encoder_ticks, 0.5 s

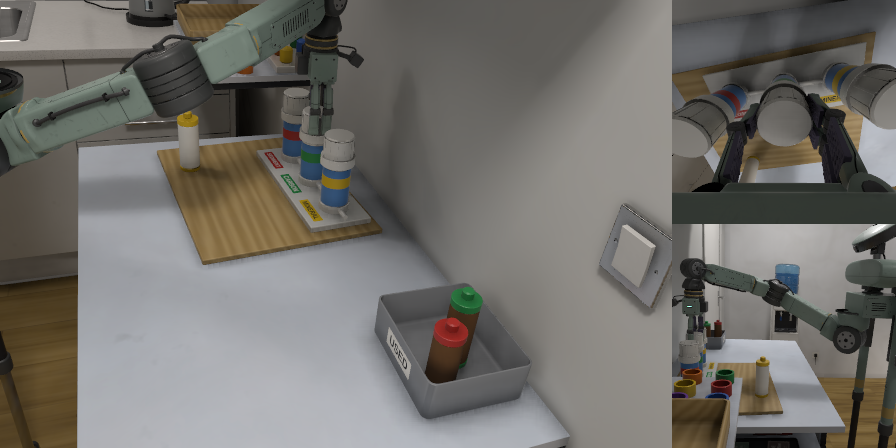R joints 34 115 -87 69 -68 101 45, 814 34 168, 0 0 -100, -12 -99 0, 56. Torso joints 612. Base. Camera 424 -1065 652, 32 78 -53, 94 -33 8
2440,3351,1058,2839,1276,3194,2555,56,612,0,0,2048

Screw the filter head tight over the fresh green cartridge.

2440,3382,1017,2839,1317,3170,3243,48,611,0,0,2048
